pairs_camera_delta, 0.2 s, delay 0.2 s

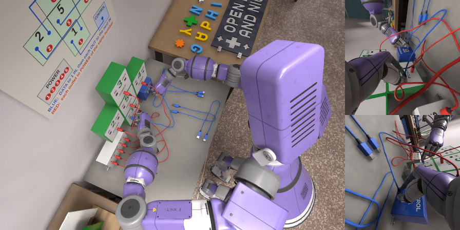R -100 -131 1173, -55 15 82, -38 83 -40, 3, tips 15 34 125, 17 59 126, 7 45 62, -10 44 55. L -185 26 1031, -70 -9 71, -39 88 -28, 0, tips 16 -40 125, 18 -64 126, 6 -45 63, -10 -43 56. Base. Camera 1094, -1 -36 -93

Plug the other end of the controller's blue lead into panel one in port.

R: position x=-6 y=-2 z=-3 rotation rx=+0.1 ry=-0.7 rz=+0.3 grip=-3 thumb thumb_x=+2 thumb_y=+13 thumb_z=-4 index index_x=+1 index_y=-11 index_z=-4 middle middle_x=+0 middle_y=+0 middle_z=+0 ring ring_x=+0 ring_y=+0 ring_z=+0 | L: position x=+0 y=+0 z=+1 rotation rx=-0.1 ry=+0.0 rz=+0.0 thumb thumb_x=+2 thumb_y=-23 thumb_z=-9 index index_x=+1 index_y=+24 index_z=-9 middle middle_x=+0 middle_y=+0 middle_z=+0 ring ring_x=+0 ring_y=+0 ring_z=+0 | base forward=+0 left=+0 turn_left=+0.0
